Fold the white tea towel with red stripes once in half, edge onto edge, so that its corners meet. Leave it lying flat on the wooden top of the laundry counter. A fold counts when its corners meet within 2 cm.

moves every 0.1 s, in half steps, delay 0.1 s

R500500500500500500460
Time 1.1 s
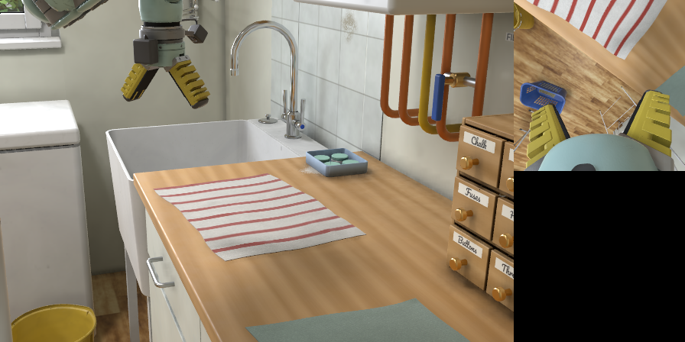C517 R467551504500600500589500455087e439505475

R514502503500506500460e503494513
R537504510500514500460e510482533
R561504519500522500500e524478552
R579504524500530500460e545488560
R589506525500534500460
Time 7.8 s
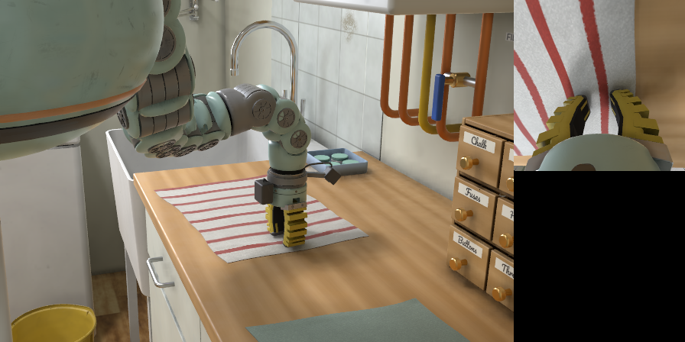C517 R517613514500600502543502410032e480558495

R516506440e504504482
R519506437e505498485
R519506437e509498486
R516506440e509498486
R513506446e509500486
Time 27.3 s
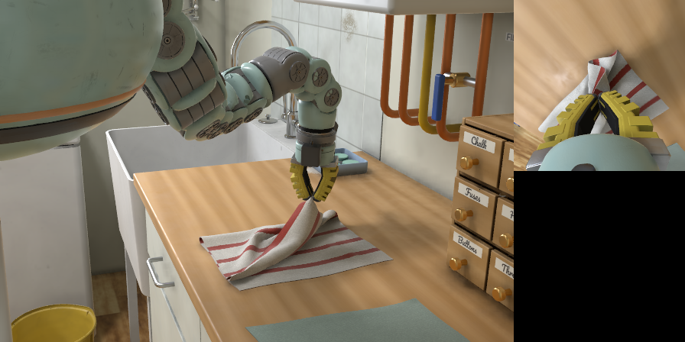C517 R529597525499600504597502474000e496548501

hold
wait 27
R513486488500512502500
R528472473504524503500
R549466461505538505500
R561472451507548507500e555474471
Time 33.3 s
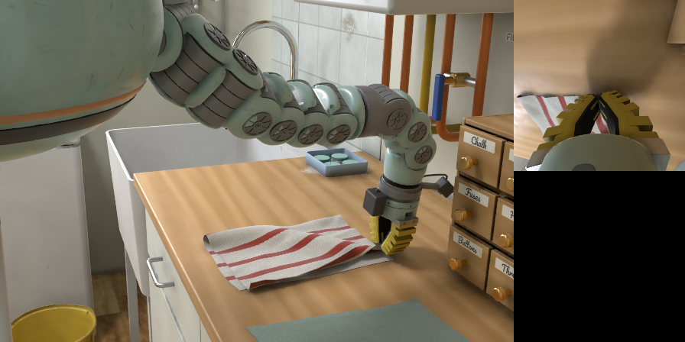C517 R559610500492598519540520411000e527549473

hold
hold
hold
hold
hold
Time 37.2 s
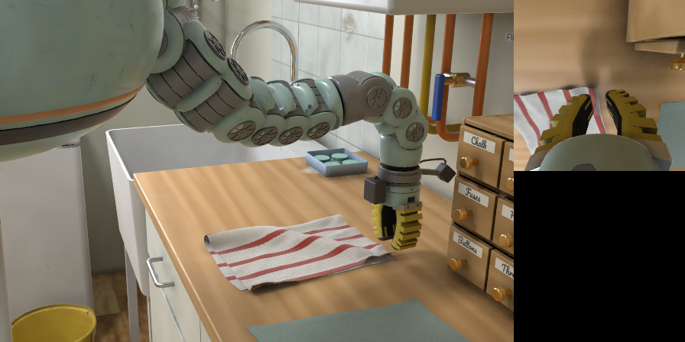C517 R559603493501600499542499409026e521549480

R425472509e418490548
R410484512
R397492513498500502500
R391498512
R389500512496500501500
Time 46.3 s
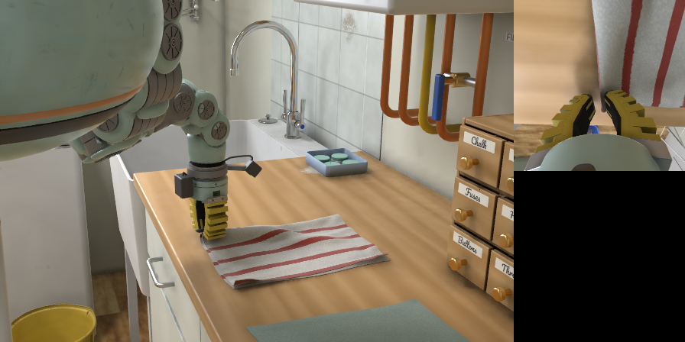C517 R482610515500600499548499413016e450555489

R494514507
R497512504
R500508502
R500502500
R500488498
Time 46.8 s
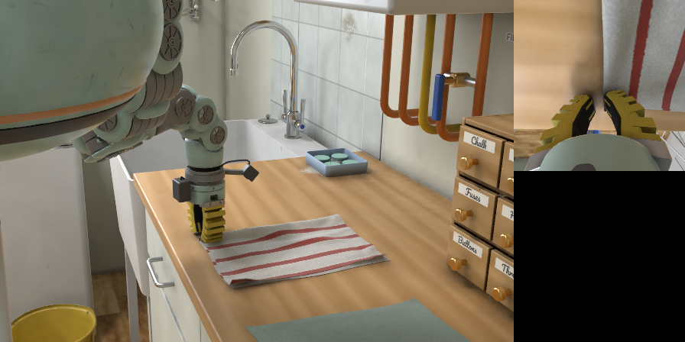C517 R481613517500600499548499412016e451556490

R498472500500500500540
R496456509500500500540
R489448522500500498540
R476448548500500500540
R458454573500500500540
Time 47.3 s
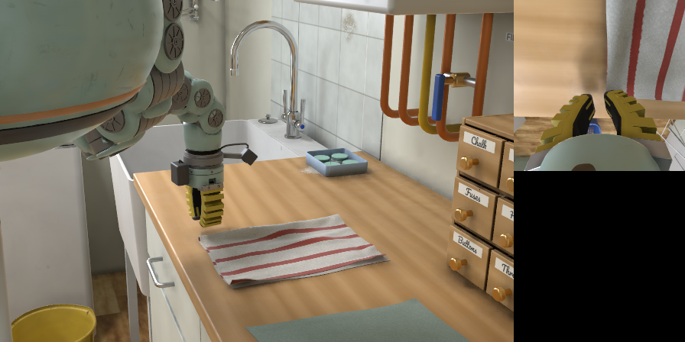C517 R480604519501600500548500412021e449552492

R451462590500500500540
R448476591500500500540e512484550
R454488582500500500540
R461494572
R465496562
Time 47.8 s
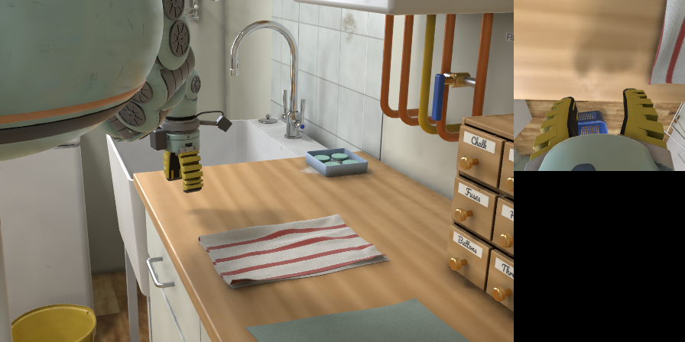C517 R468596542501600499548499413064e451546505

R469496551
R481498535
hold
R498502502
R498502498500500502500
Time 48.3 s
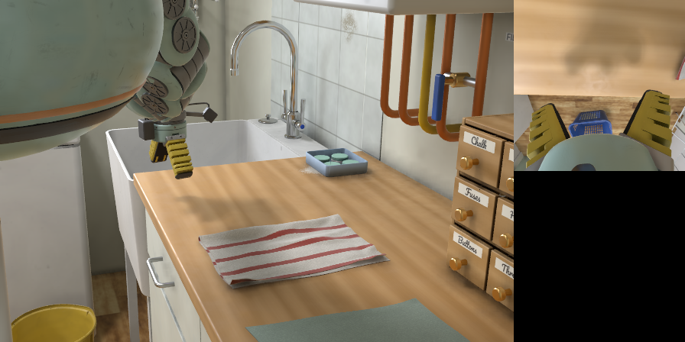C517 R462595553501600500548499412087e457542513

hold
hold
hold
hold
hold
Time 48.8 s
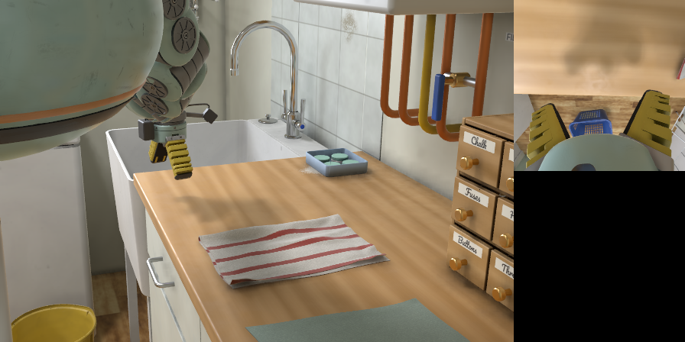C517 R461595553501600500548499412087e458543513

hold
hold
hold
hold
hold
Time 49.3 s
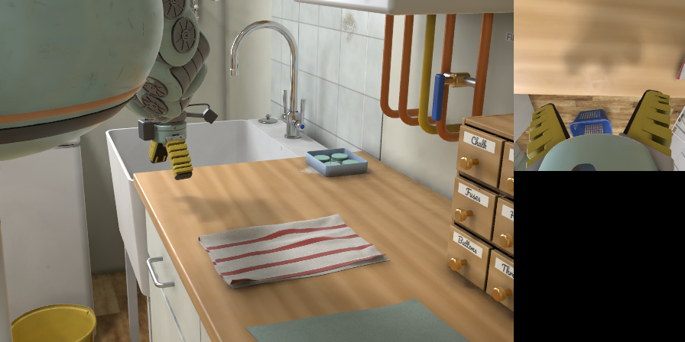C517 R461595553501600500548499412087e458543513

done
